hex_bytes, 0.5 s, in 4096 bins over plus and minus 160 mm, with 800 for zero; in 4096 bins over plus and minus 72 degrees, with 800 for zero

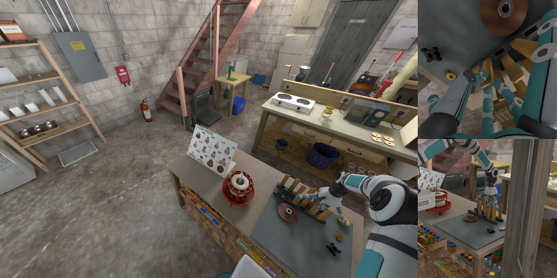R 634 812 352, 0 100 0, 64 0 77, 11, tips 0 -11 147, 113 -37 129, 9 12 147, -8 12 147, -110 -36 131. Base. Camera 954, 0 66 75, 100 0 0

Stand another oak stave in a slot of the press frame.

82E7FD4C88007FF7F2FFF8008417DE7868228547E47D87EA81A7C67E188682D878800800800
